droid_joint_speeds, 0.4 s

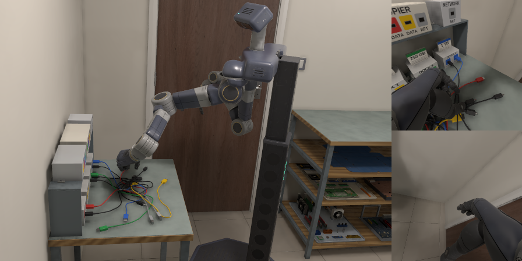R joints 27 5 -3 128 14 -98 -17, 390 -278 134, 0 0 -100, 100 0 0, 96, tips 15 -12 123, 21 106 124, 4 106 125, -13 107 122, -28 104 102. L joints 9 69 103 83 -33 -108 -82, 430 401 82, 2 -55 -84, -100 -3 0, 11, tips 15 -28 125, 16 -65 126, 6 -44 74, -10 -40 66, -21 -39 60. Torso joints 660. Base. Camera -224 1760 834, 26 -90 -36, -95 -30 8

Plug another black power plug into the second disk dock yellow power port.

[0.00, -0.01, 0.00, 0.00, -0.01, 0.01, 0.00, 0.00, 0.000, 0.000, 0.000, 0.000, 0.000, 0.000, 0.000, 0.000, 0.000, 0.000, 0.000, 0.000, 0.000, 0.000, 0.000, -0.46, -0.04, 0.36, 0.31, 0.10, -0.01, -0.06, 0.88, 0.000, 0.000, 0.000, 0.000, 0.000, 0.000, 0.000, 0.000, 0.000, 0.000, 0.000, 0.000, 0.000, 0.000, 0.000, 0.002, 0.000, 0.000, 0.000]
